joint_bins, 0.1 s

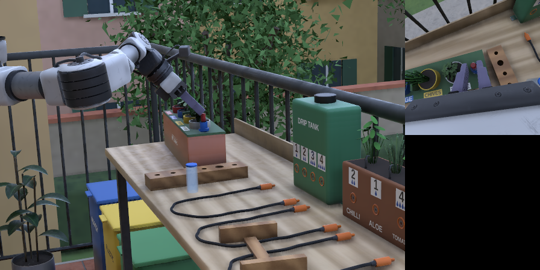R joints 59 92 -82 129 -124 83 76, 761 24 165, 68 -5 -73, -8 -100 -1, 18. Torso joints 643. Base. Camera 341 -1628 467, 24 95 -21, 96 -26 -5

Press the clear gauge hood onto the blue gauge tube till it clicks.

134 128 129 132 129 130 130 52 128 128 128 128
